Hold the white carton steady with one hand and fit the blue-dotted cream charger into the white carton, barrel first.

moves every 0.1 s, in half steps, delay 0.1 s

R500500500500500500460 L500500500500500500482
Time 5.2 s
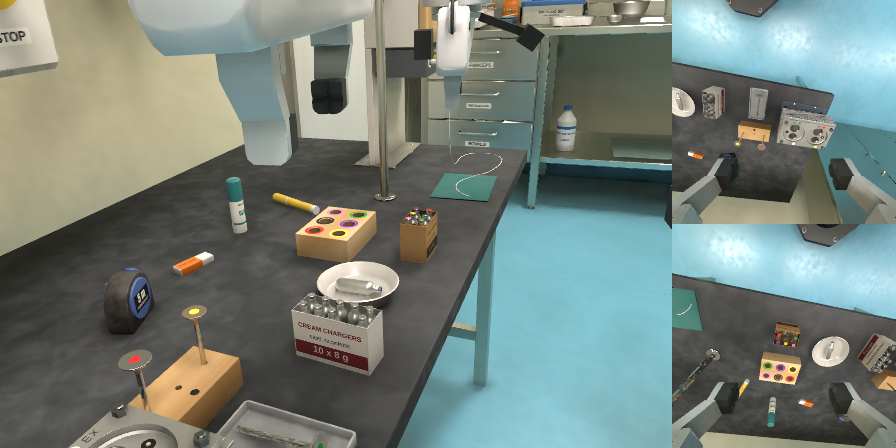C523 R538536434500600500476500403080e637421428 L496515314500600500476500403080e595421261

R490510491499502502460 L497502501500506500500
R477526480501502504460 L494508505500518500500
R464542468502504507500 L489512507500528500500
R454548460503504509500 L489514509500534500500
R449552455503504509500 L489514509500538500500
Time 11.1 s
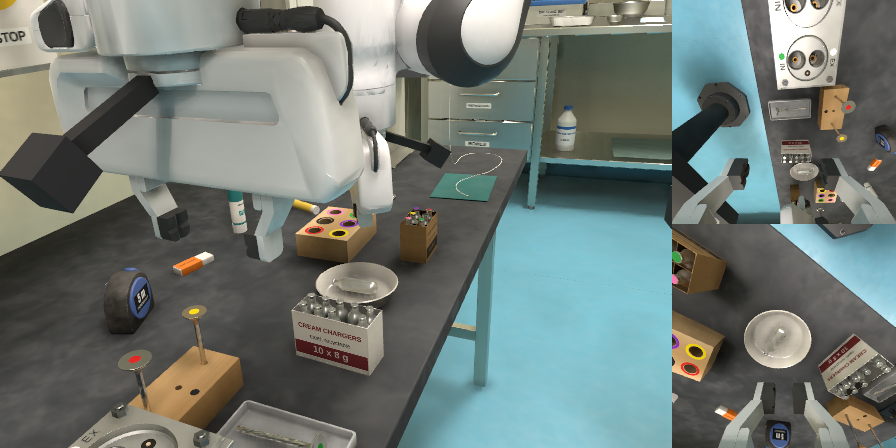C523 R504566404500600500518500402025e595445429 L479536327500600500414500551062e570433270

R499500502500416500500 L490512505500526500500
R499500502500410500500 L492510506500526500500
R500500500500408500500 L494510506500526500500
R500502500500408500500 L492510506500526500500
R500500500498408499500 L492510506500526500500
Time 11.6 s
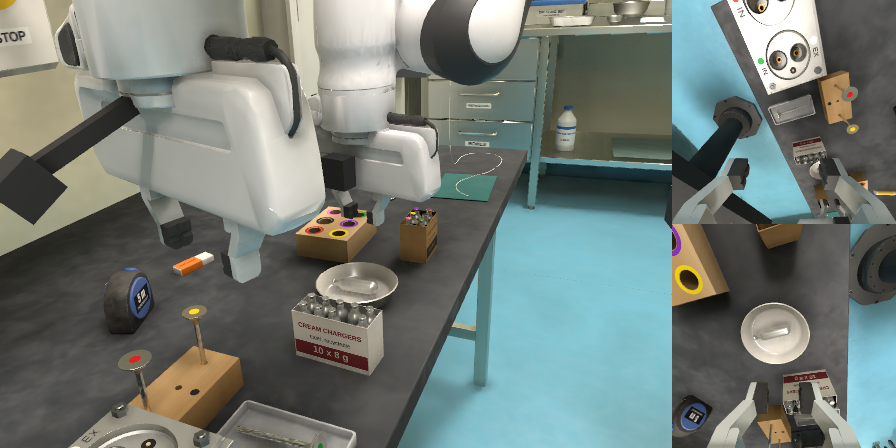C523 R504566404500600501588501453026e595446436 L477539328500600500432500573062e566436271

R500500500499410497500 L492512506500526500500
R500500500500410500500 L492512506502524501500
R500500500500408500500 L493508510502526501500
R499500502500412500500 L494510513501526498500
R500500500498424499500 L495512515501526498500
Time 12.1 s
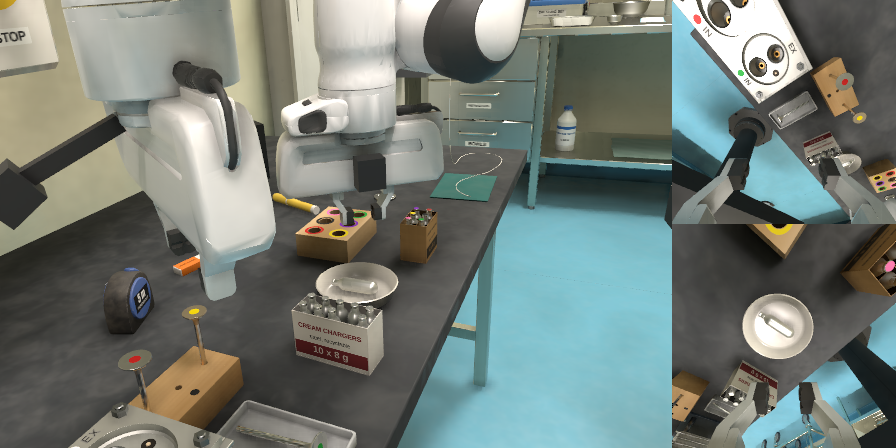C523 R504566404500600501592500538026e594448443 L474542331500600500453500588062e562438271

R497502501498438499500 L495512515501524498500
R487512508494454494500 L498508514501516498500
R478528516489468488500 L500506508500508500500
R474536521486474485500 L499502504502504501500
R474534517486474485500
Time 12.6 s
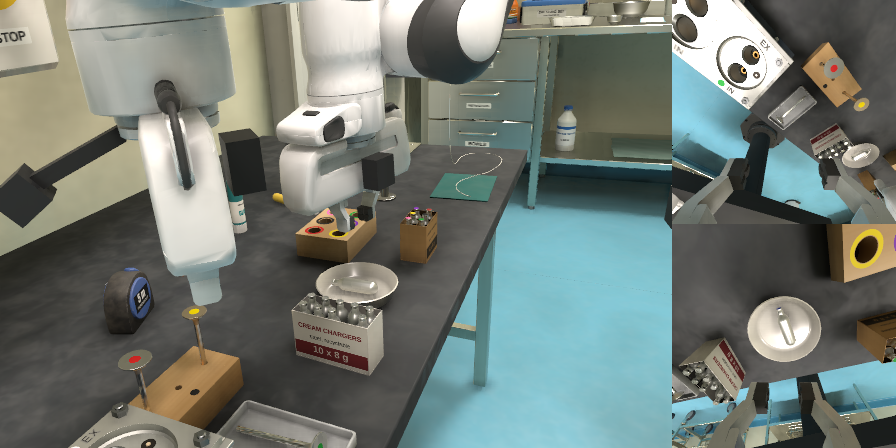C523 R501570407506600495563499578026e589457450 L474544334501600500468501595062e560440272

R477538514488474484500
R484544512491476482500
R492538504492482487500 L500500500
R499528502494490492500
R502514501
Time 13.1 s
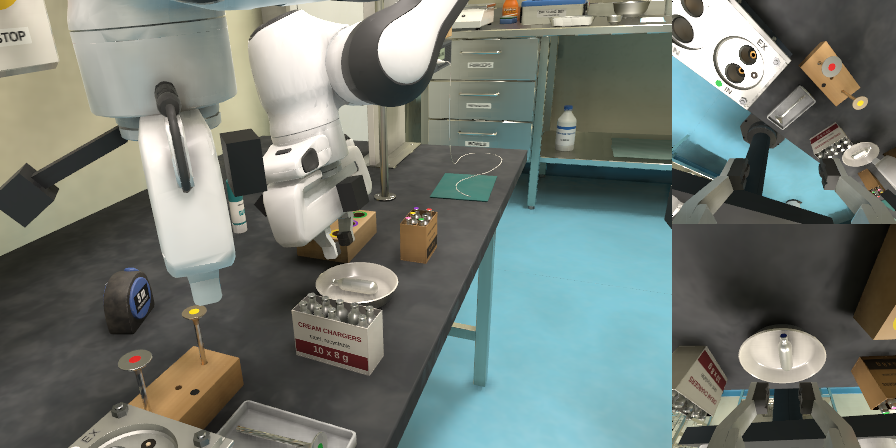C523 R497580410522597488545500590026e583471452 L474544334502600501468500595062e560440272

L500500500
hold
hold
R501516498
R503534497
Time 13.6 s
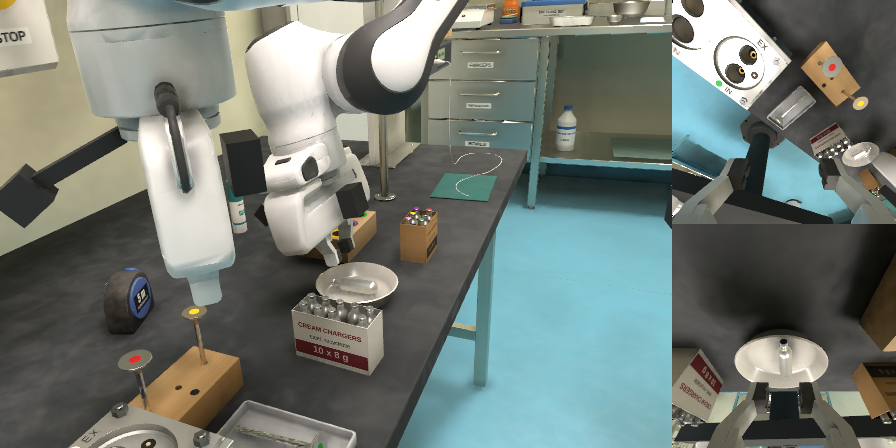C523 R497581410523597488544500590026e582472452 L474544334502600501468500595062e560440272

R508548496
R507546498
R504534499
R502520501
R500508500
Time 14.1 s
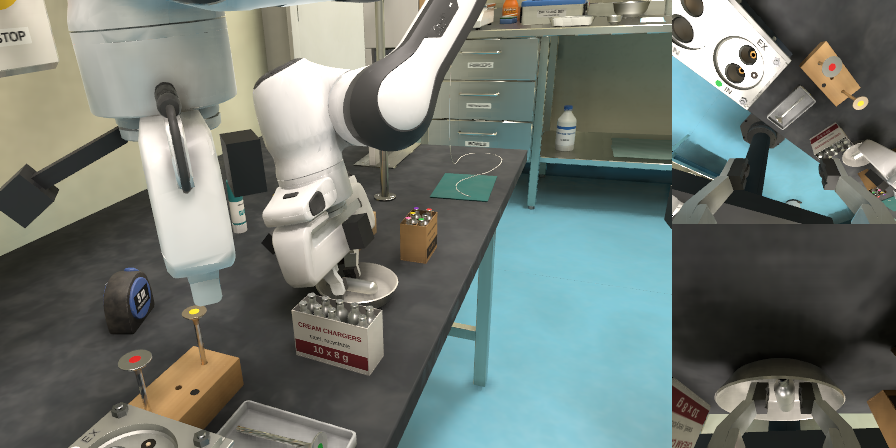C523 R498592409523597488544500590026e580478452 L474544334502600501468500595062e560440272

hold
hold
R500500500500500500474
hold
hold
hold
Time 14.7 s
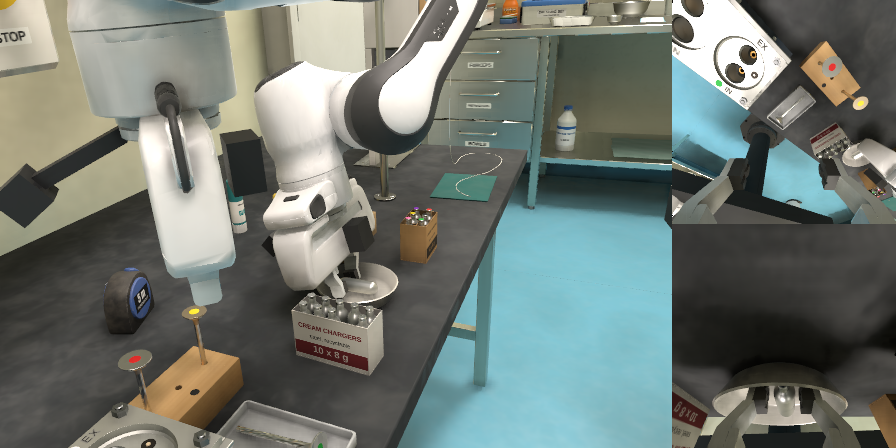C523 R498592409523597488544500590017e580478452 L474544334502600501468500595062e560440272

hold
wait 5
R498476499504500508500
R498448499509500518500
R496420499513500525500e532422499
R497416495516500530500e538418491
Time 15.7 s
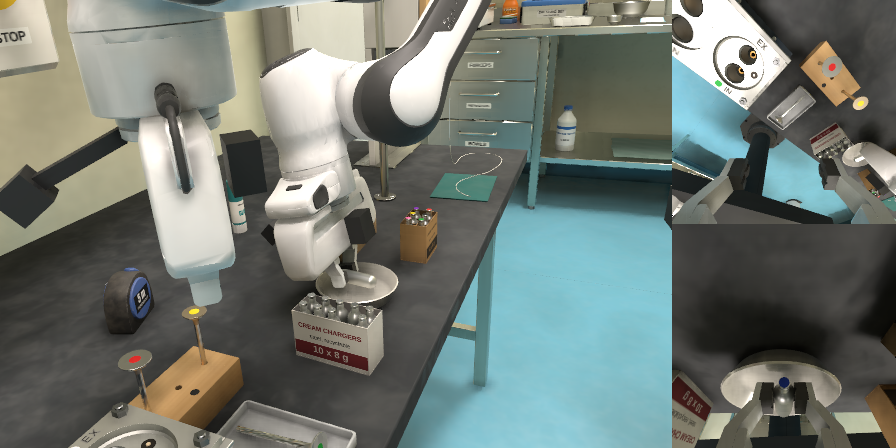C523 R498587409517598492544500590017e582472451 L474544334502600501468500595062e560440272

R498426487517500533500
R498444472517500533500
R499462464517500533500
R499470462516502535500
R499476458518502535500
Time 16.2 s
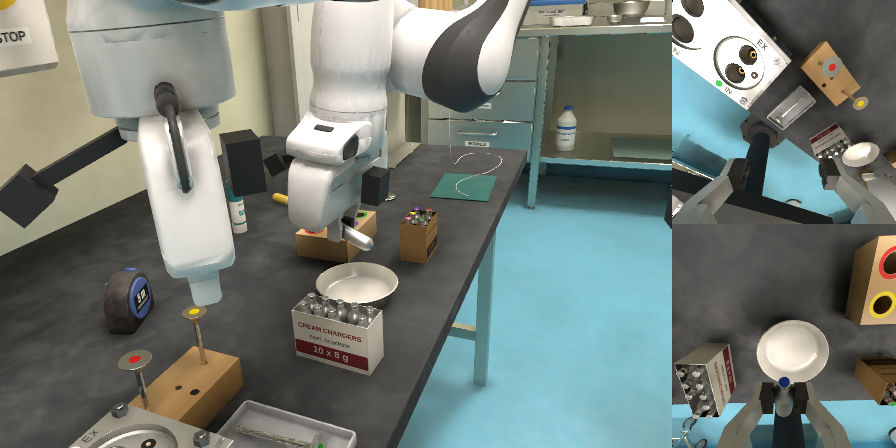C523 R498569403483598508545500589017e591451441 L474544334502600501468500595062e560440272

R497480455519502533500
R498482453519502533500
R500484452519502533500 L501500503
R500486452519502533500 L503506518501506498500
R500488452519502533500 L506512535501514496500
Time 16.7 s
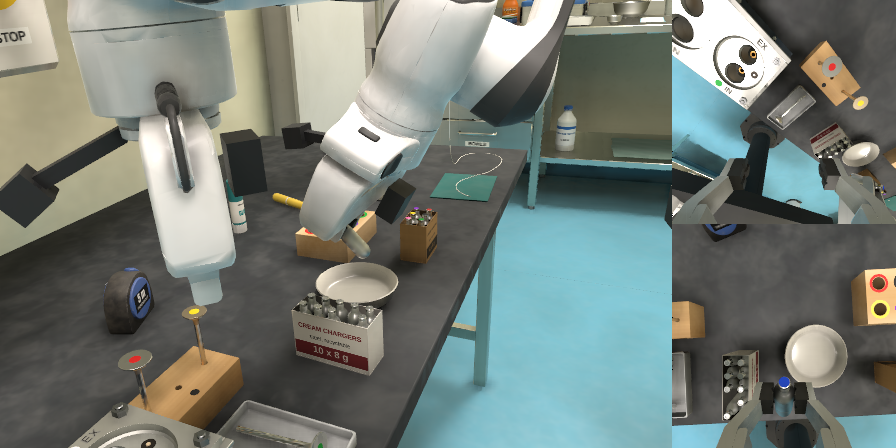C523 R497564390454585525547500588017e594446424 L474544335502600501468500595062e559441272

R498488453519502533500 L512518556500524492500
R500488454519502533500 L513520571501530490500
R499490456521502534500 L515526580503532490500
R501494458521502534500 L516526581503530490500
R501498463519502533500 L515524578501530490500
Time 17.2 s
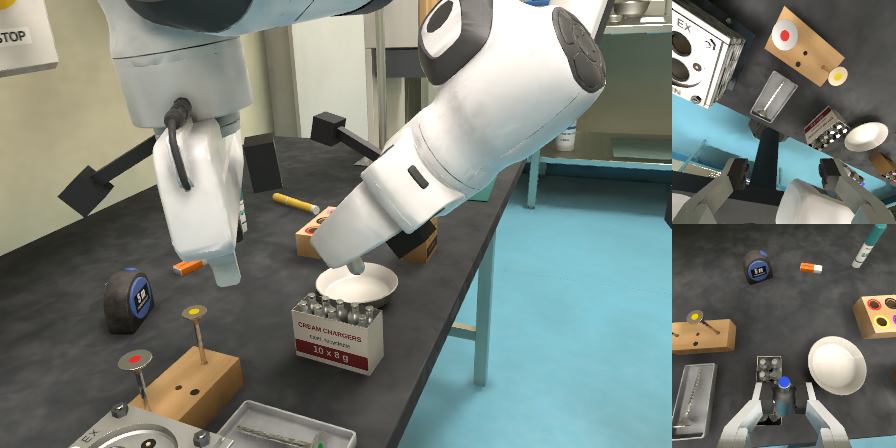C523 R497561379433564537549500587017e595447413 L477549350509600501490500599062e554449277

R499502470519502533500 L515526578499532489500
R499512477521502534500 L516528576499532489500
R501520484519502531500 L515530572499530489500
R502518494516502524500 L514532569499532491500
R501510498510500514500e491520489 L516540562499532491500
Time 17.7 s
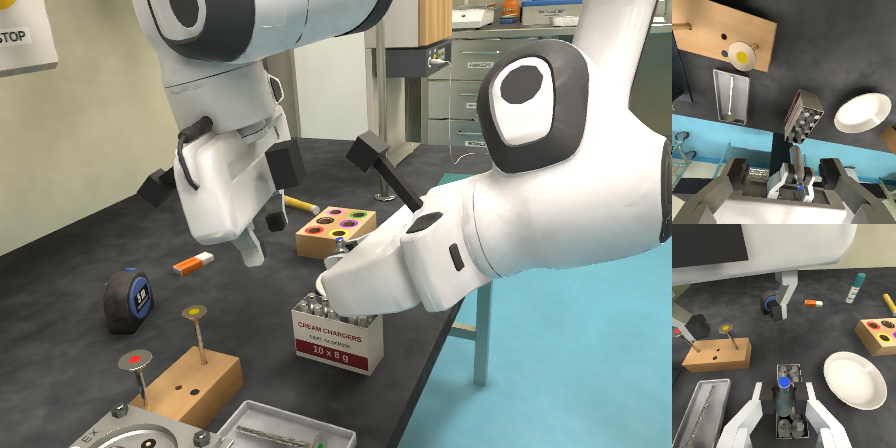C523 R497562371418533547550500587017e593454400 L481556371519598496520500598062e548466289

R502504501505500506500 L516554541497530491500
L513564519497528491500
L510552503497520495500
R500500500 L504528499499510497500
R500500500 L502510501
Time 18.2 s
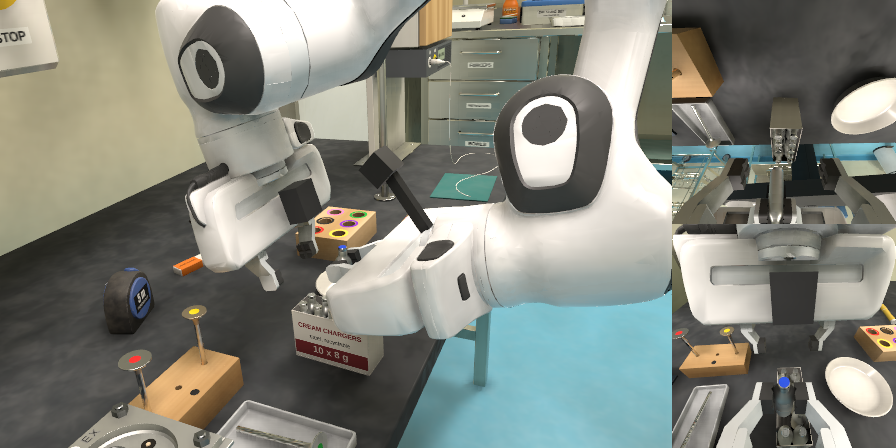C523 R497564371416526548550500587017e592457399 L484570380525596487546500589062e547486300

hold
L500500500500500500500
hold
hold
hold
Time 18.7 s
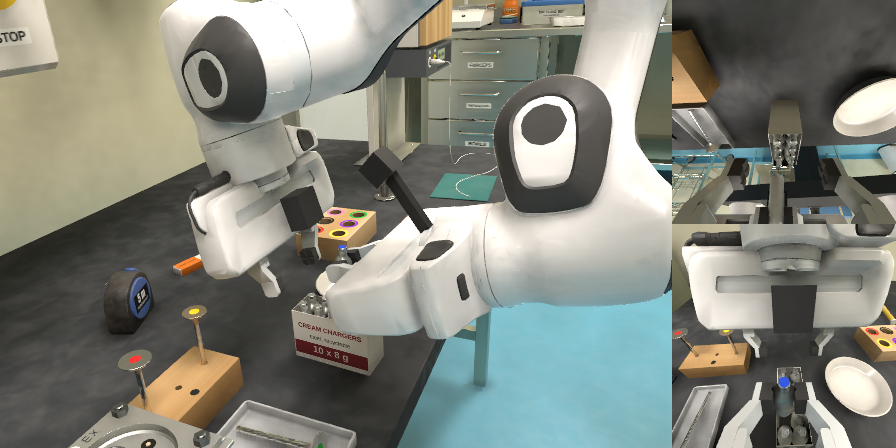C523 R497564371416526548550500587017e592457399 L485571380525596487547500588062e547486300

L503528499500500500485
L507554498
L512570495
L512562495
L509546497
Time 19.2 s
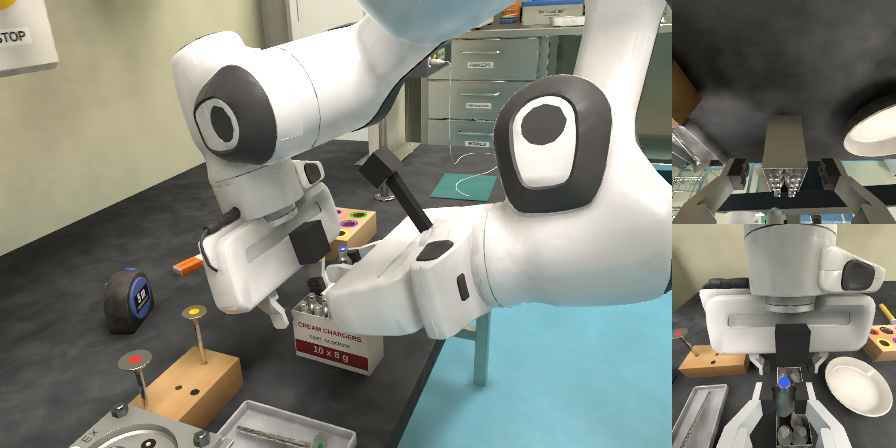C523 R497564371416526548550500587017e592457399 L486582379526596486547500588051e546490301

L505528497
hold
L500502500
hold
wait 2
R501514504 L500498500500500500496
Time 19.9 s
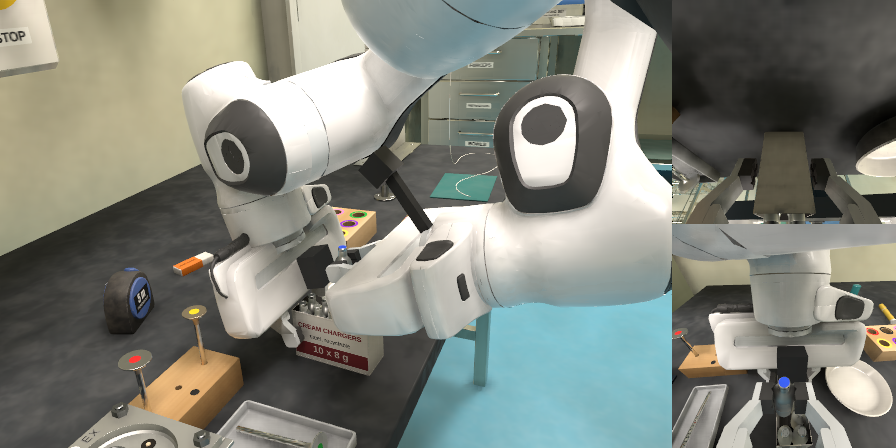C523 R497564371416526548550500587017e592457399 L487587379525596487547500588047e546492301

R504526508
R505526506 L500500500
R502516501
R500508500
hold
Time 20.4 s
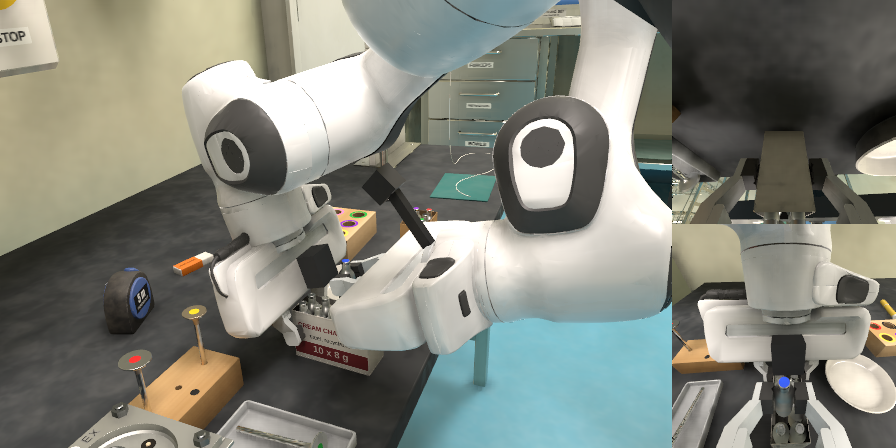C523 R497568372416526548550500587017e591459398 L487587379525596487547500588043e546492301

R500500500
L500500500500500500497
hold
L500500500500500500493
hold
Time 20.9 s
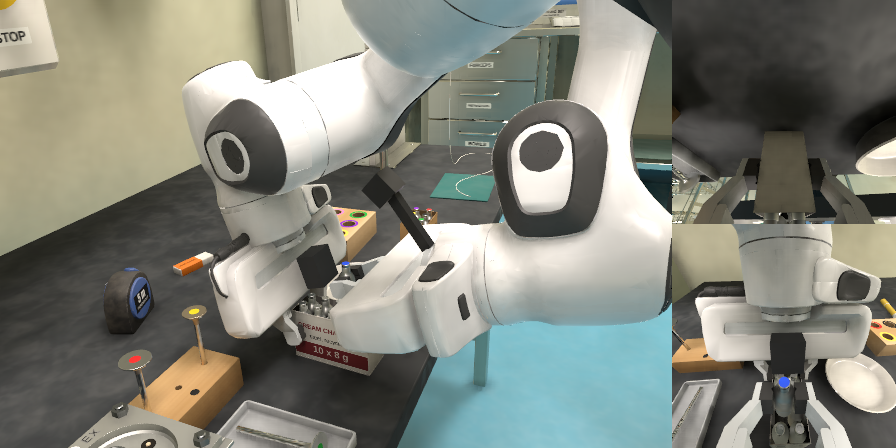C523 R497569372416526548550500587017e590460398 L487587379525596487547500588040e546492301

L500500500500500500492
hold
R500502500
R500506500 L500500500500500500504
R500510500
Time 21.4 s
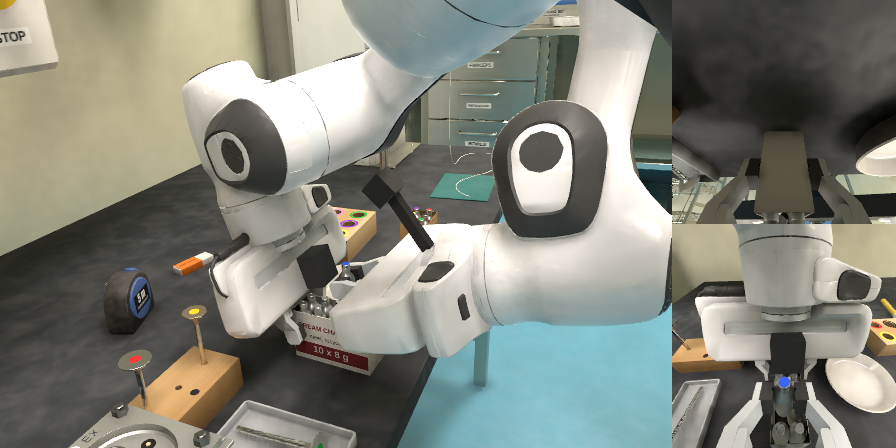C523 R497569372416526548550500587017e590460398 L487587379525596487547500588037e546492301

R499510497
R499510496
R499510496
R499510497
R498510499
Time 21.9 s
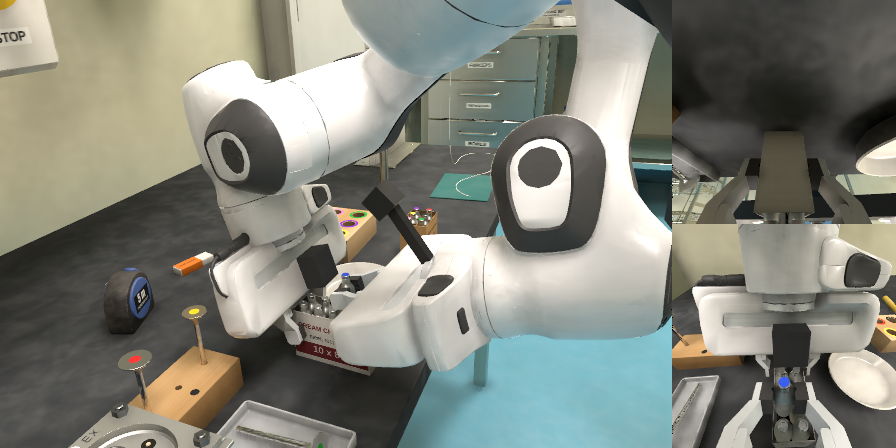C523 R497572371416526548550500587017e589462397 L487587379525596487547500588037e546492301

R500512500
R500512500
R500512500
hold
hold
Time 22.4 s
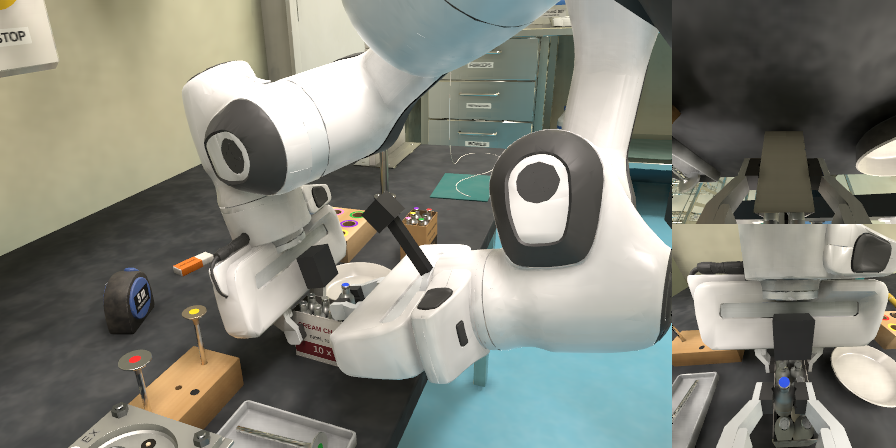C523 R497575371416526548550500587017e588464396 L487587379525596487547500588037e546492301

hold
R500500500500500500510
R500500500500500500508
hold
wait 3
R500486500
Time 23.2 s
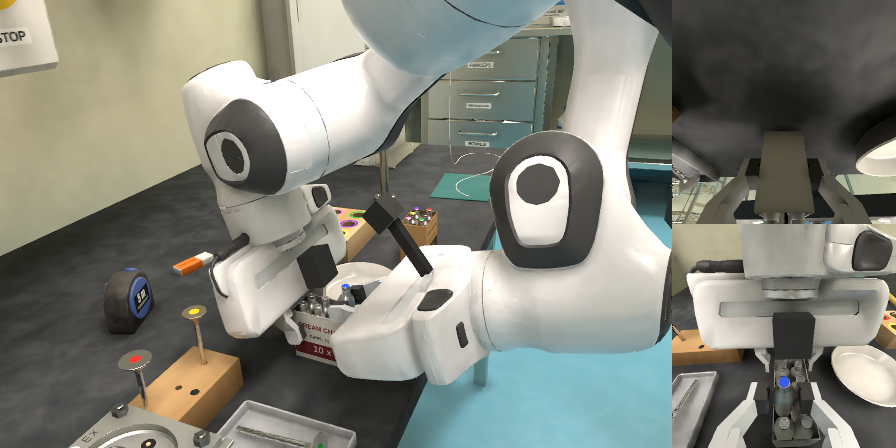C523 R497575371416526548550500587025e588464396 L487587379525596487547500588037e546492301

R500460500
R500448500
R503462499
R503484499
hold
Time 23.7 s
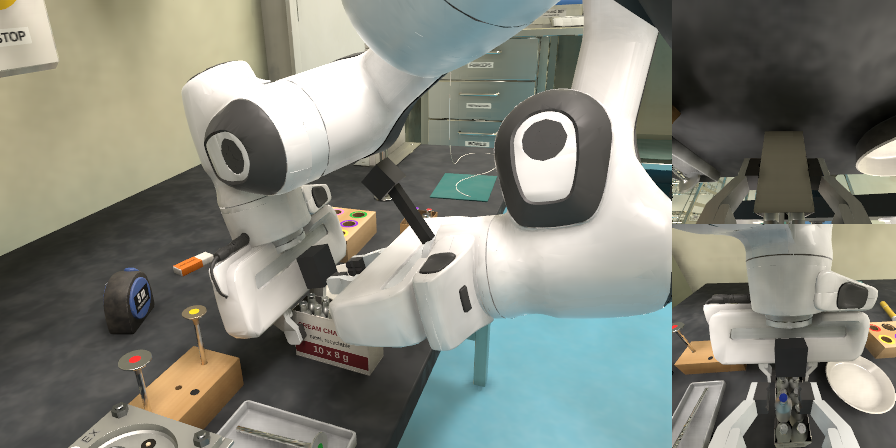C523 R497566371416526548549500587025e591458398 L487587379525596487547500588037e546492301

R500500500
R500500500500500500475
hold
hold
hold
hold
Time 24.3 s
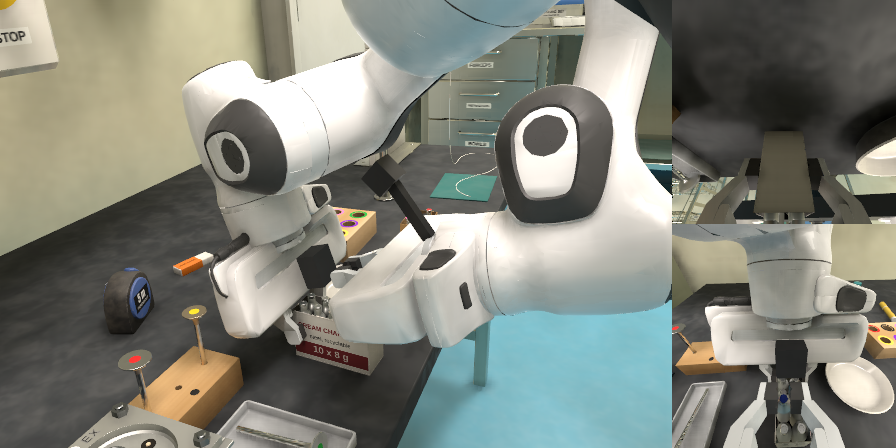C523 R497566371416526548550500587000e592458398 L487587379525596487547500588037e546492301

hold
hold
R500506500
R500512500
R500518500
R500522500
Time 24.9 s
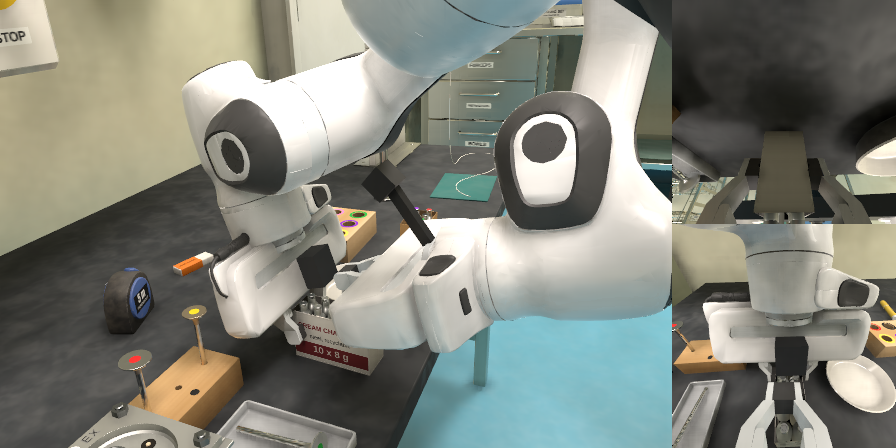C523 R497567371416526548550500587000e591459398 L487587379525596487547500588037e546492301

R500524500
R500524500
R500524500
R500524500
R500518500
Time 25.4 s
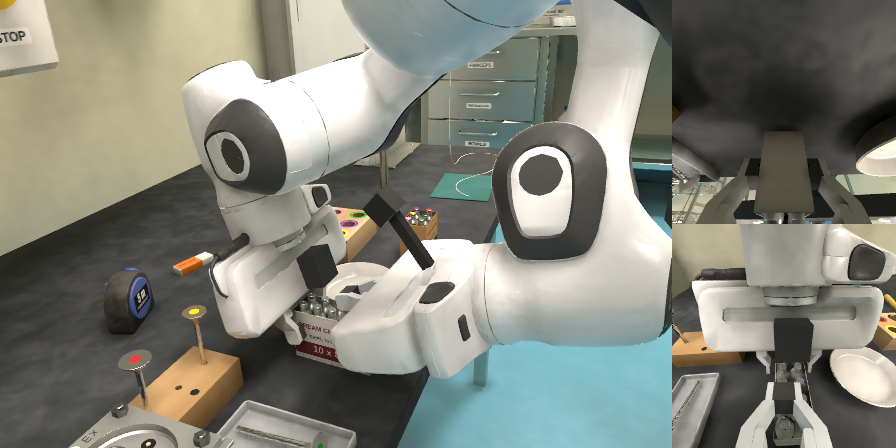C523 R497574371416526548550500587000e589463396 L487587379525596487547500588037e546492301

R500514500
hold
hold
R502504501
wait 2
R513492493 L500500500500500500525
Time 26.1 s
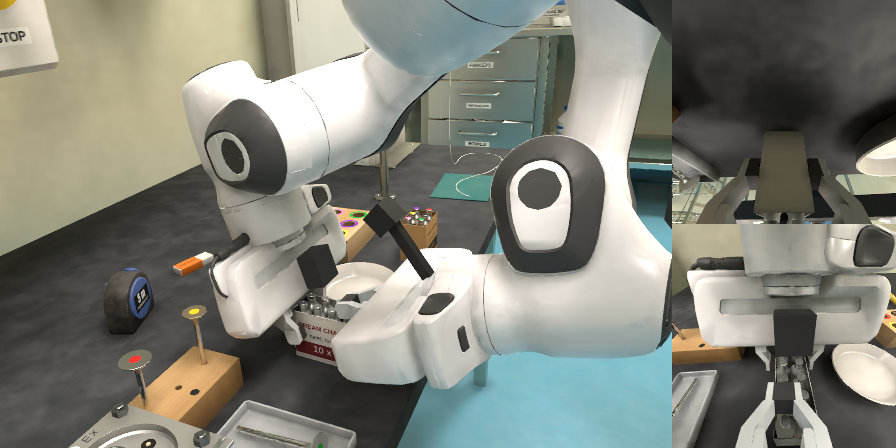C523 R497576371416525548550500587000e588465396 L487587379525596487547500588037e546492301

R525482487500500500540
R539470477500500500540
R548470473500502500540
R554472469500500500540
R552476468500500500540 L500496500
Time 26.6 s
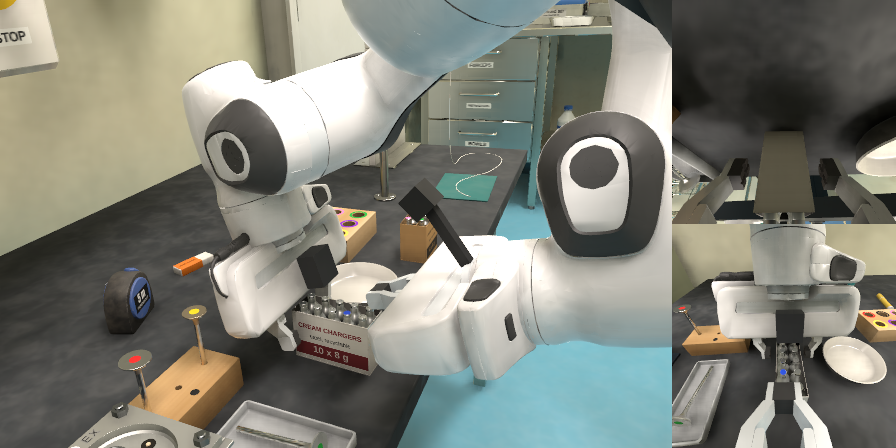C523 R507570366416526548550500587004e592459394 L487587379525596487547500588062e546492301

R541480475500502500535 L497480501
R531486481 L495460503
R518492491 L492442506
L492432506
L490424505
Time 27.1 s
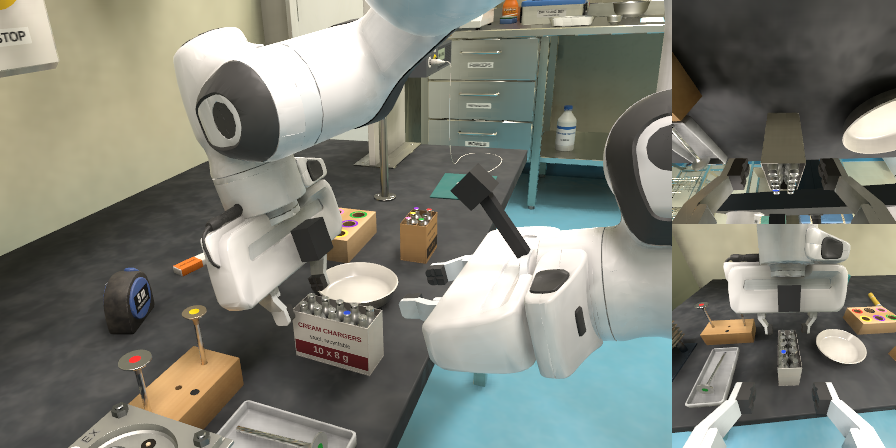C523 R515566361416526548550500587050e597454393 L486578380525596487547500588062e546488300

L488426505
L490440505
L495458503
L499480502
L500494500
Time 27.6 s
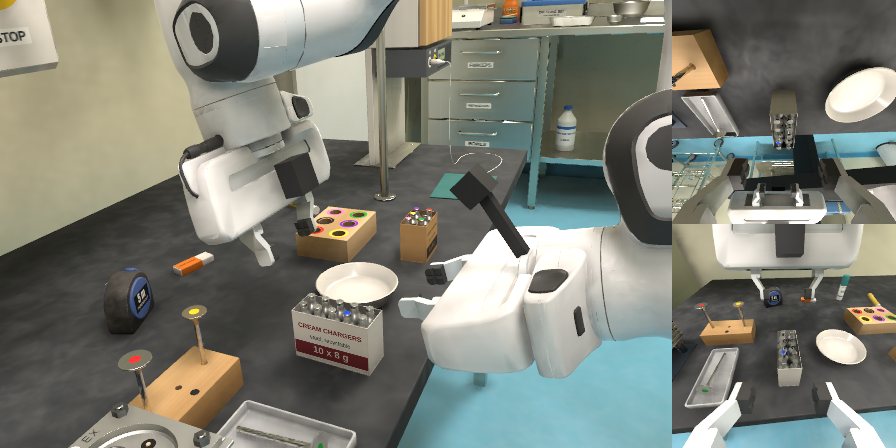C523 R515566361416526548550500587050e597454392 L484561381525596487547500588062e548483300

hold
hold
hold
hold
hold
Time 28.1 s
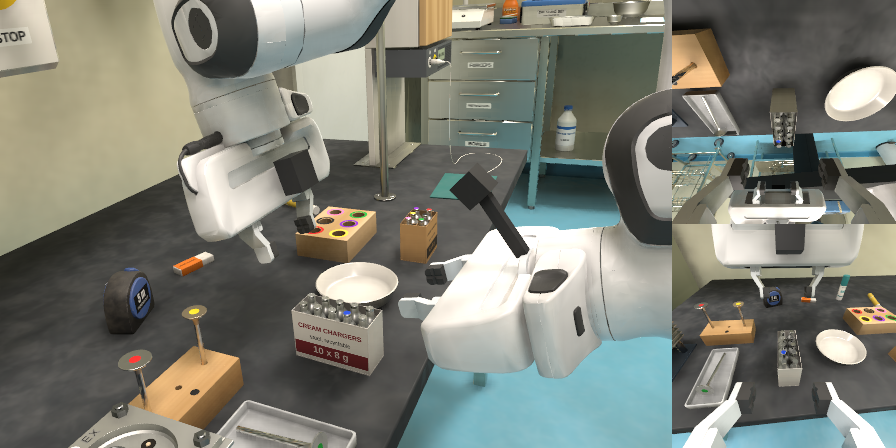C523 R515566361416526548550500587050e597454392 L484562381525596487547500588062e548483300

hold
hold
hold
hold
hold
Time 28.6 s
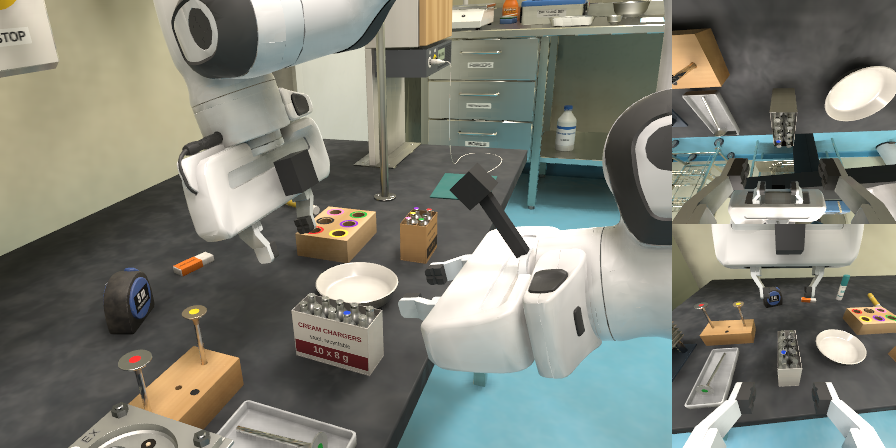C523 R515566361416526548550500587050e597454392 L484562381525596487547500588062e548483300

done
